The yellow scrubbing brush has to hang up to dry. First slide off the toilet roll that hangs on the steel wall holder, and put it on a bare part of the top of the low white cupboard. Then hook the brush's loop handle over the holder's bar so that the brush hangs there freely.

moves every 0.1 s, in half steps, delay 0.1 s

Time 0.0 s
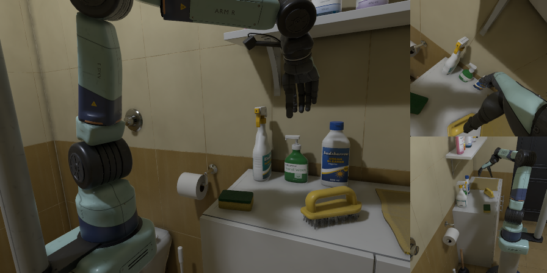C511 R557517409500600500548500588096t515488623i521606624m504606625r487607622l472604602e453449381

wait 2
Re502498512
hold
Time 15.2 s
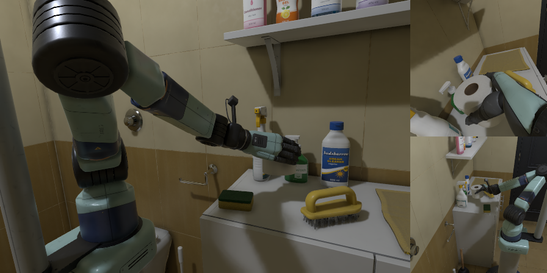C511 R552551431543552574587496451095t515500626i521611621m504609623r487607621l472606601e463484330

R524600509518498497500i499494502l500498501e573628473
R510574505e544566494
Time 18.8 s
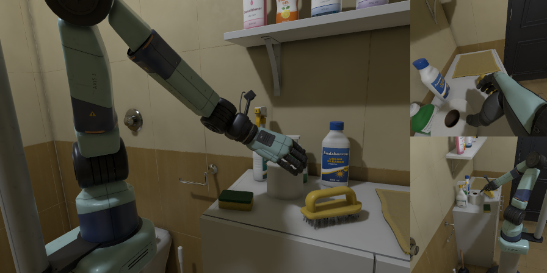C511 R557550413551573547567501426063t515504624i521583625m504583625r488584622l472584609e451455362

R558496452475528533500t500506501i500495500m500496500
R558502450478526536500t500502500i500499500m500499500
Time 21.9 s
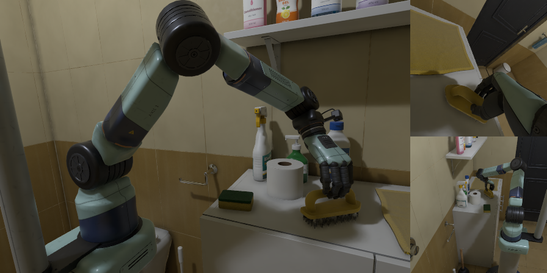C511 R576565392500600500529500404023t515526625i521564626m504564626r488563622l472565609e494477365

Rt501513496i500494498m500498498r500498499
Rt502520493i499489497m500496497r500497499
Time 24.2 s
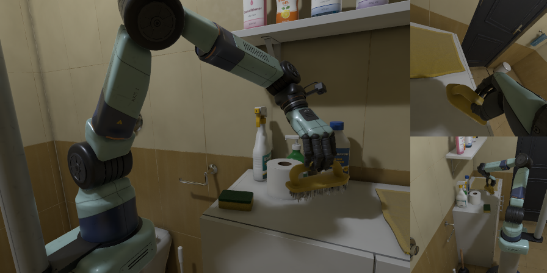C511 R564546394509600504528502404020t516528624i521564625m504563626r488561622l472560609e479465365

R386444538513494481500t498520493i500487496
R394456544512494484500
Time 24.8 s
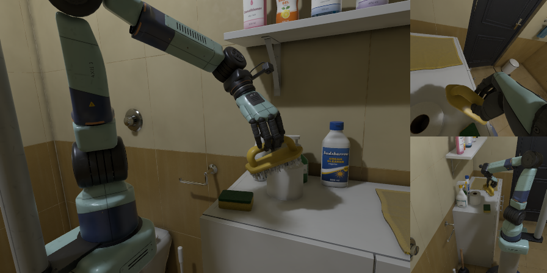C511 R540535405523596515534507406021t515528624i521564625m504563626r488561622l472560609e441448377

R416500566511490488500e473520427
R406506580510488486500e479520433
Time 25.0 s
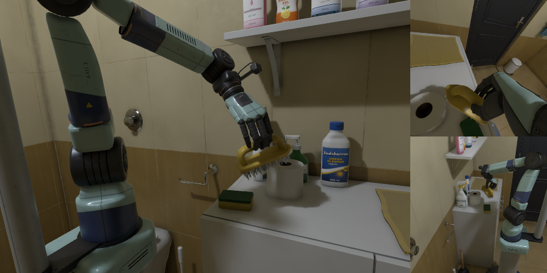C511 R534535409525595518536508407021t515528624i521564625m504563626r488561622l472560609e437449374

R398516591510488484500e490518447
R396524597512488484500e501514464
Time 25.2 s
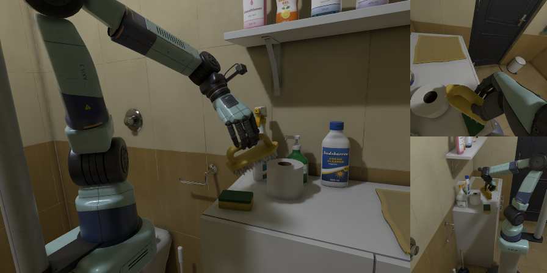C511 R526536416528594521539509408021t515528624i521564625m504563626r488561622l472560609e435450368

R396530597512490484500e510506484
R396534597512490486500
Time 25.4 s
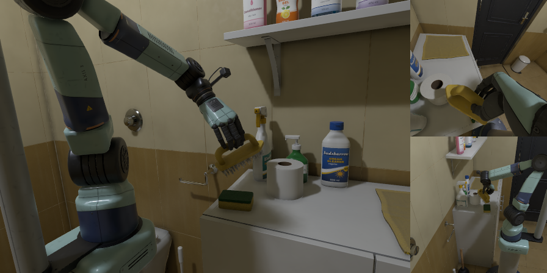C511 R518538424532591525542510410021t515528624i521564625m504563626r488561622l472560609e435452365

R398538595510490486500
R397542593510488484500
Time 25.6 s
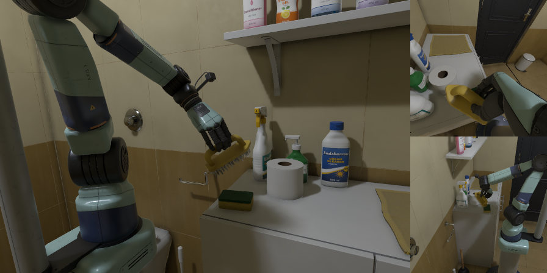C511 R509541432536589529545511411021t515528624i521564625m504563626r488561622l472560609e435452365

R397544591512488484500
R394546590512488484500
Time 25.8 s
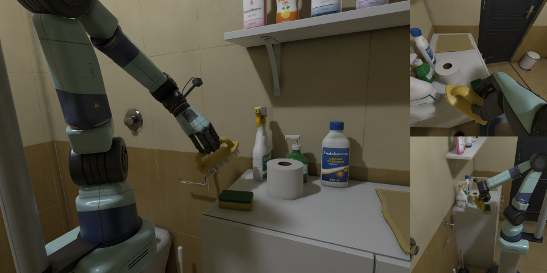C511 R501544439539587532548510413020t515528624i521564625m504563626r488561622l472560609e436451368

R395548587512488484500
R393550586512488484500
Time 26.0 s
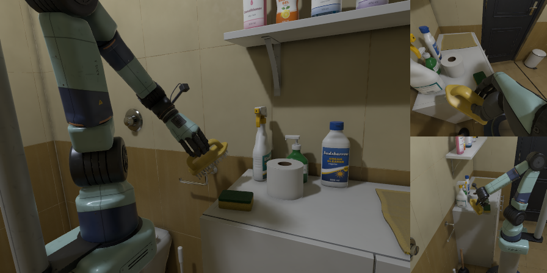C511 R493548447542583536551511415020t515528624i521564625m504563626r488561622l472560609e437449374

R394554584512486484500
R394554582514486483500
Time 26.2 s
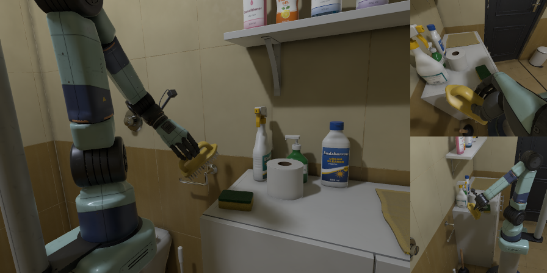C511 R484552454545580540554511417020t515528624i521564625m504563626r488561622l472560609e436447382

R394558582513486481500
R394560582513484481500
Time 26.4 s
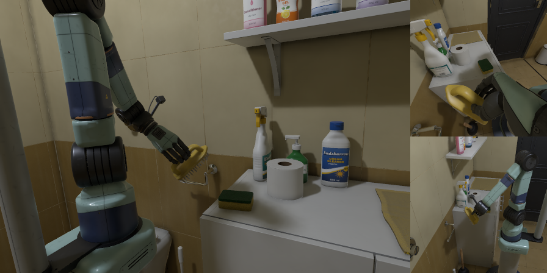C511 R476556460547576544558511419020t515528624i521564625m504563626r488561622l472560609e434445393

R395562581513484481500t500521494i500489497r500495498e415518650
R397566580513482481500
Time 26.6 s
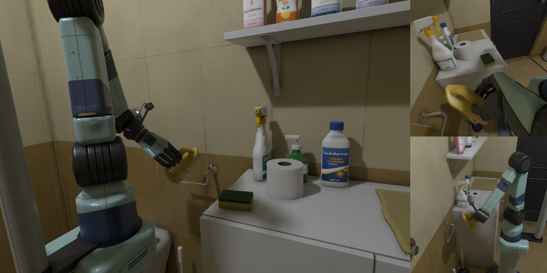C511 R468561467550572549562510422021t515528624i521564625m504563626r488561622l472560609e429445405

R401568579514480479500
R406572580514480477500
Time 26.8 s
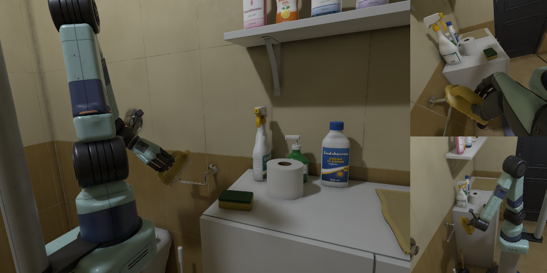C511 R459566474551567554566509426021t515527624i522564626m504563626r487561622l472560609e421448417

R411576583516478476500
R418582585517476474500
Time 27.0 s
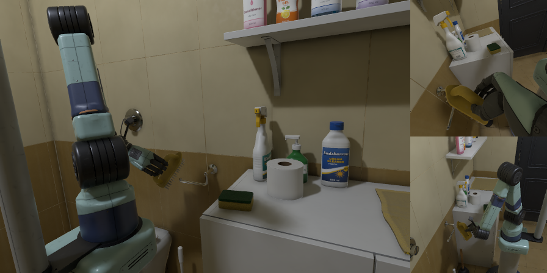C511 R452571481553561559571507430021t515527624i522563626m504563626r487561622l472560609e412452429

R431588587518474471500
R445594591518472469500
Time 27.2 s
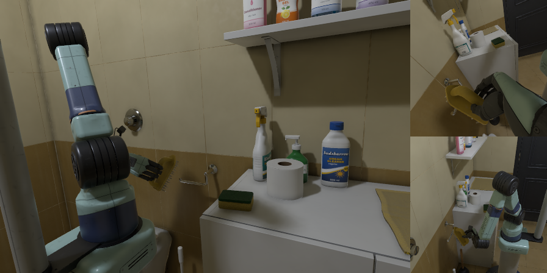C511 R445578488553554565576505435021t515527624i522563626m504562626r487561622l472560609e402459439

R469598594519472467500e372654595
R494600594519472467500e387668586
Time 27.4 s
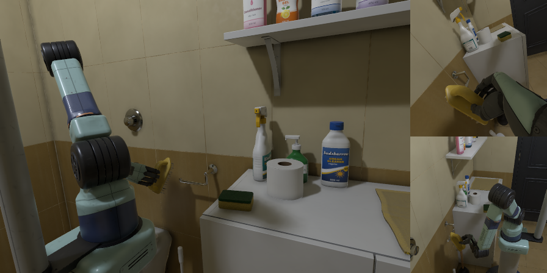C511 R441585496552546572581501441021t515527624i522563626m504562626r487561622l472560609e391470448

R522596591519474467500e407674577
R543586585516478470500
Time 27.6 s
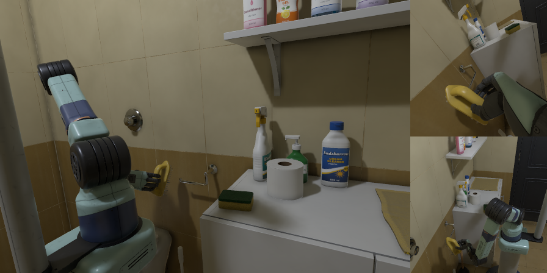C511 R440593504551537578585496447021t515527624i522563626m504562626r487561622l472560609e381483456

R551566568513484475500
R546544546509490482500t501522493m500495498r501496499
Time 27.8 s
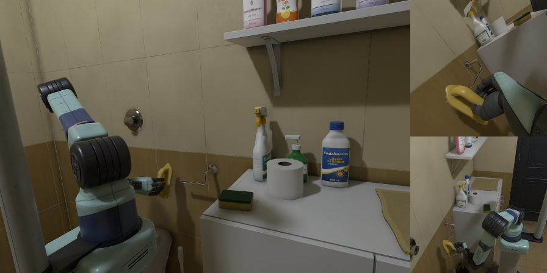C511 R443600511548529583587491452021t515527624i522563626m504562626r487561622l472560609e375497462

R533524525505494490500
R519510513
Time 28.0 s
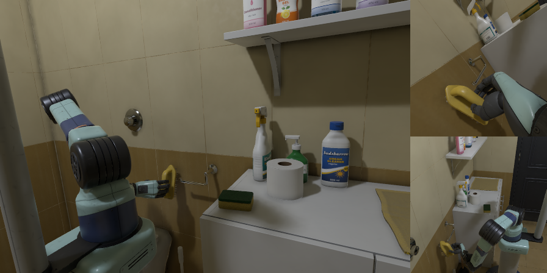C511 R447604515548524585588488454021t515527624i522563626m504563626r488561622l472560609e373507466

hold
hold
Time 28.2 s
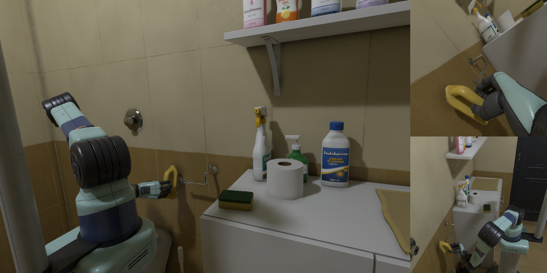C511 R448605516547524585588487455021t515527624i522563626m504563626r488561622l472560609e373510467

hold
R504498499502500499500
R515502495507502502500
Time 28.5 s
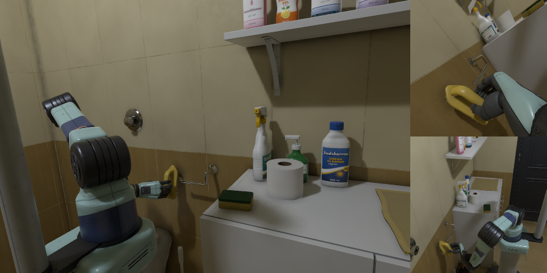C511 R448605516547524585588487455021t515527624i522564626m504563626r488561622l472560609e373510467

R528506489511504503500
R543508482511504503500
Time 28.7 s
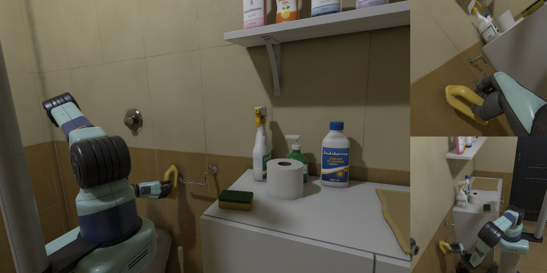C511 R449604516547523585588487455021t515527624i522563626m504563626r488561622l472560609e373510467

R553506475
R559502469
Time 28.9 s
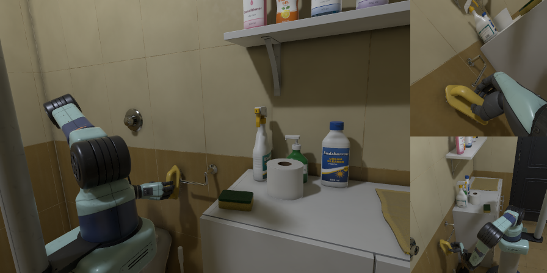C511 R452605515548520585588490453021t515527624i522564626m504563626r488561622l472560609e373512468

R563500466
R563500466e504520511
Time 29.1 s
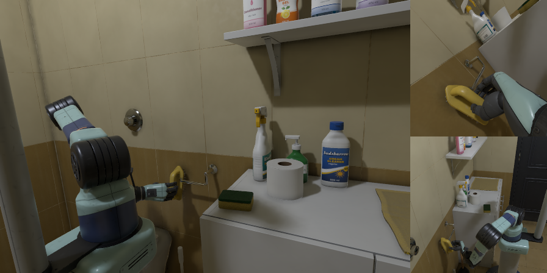C511 R457606512548519585588491453021t515527624i522564626m504563626r488561622l472560609e374514470

R563500466
R560502464
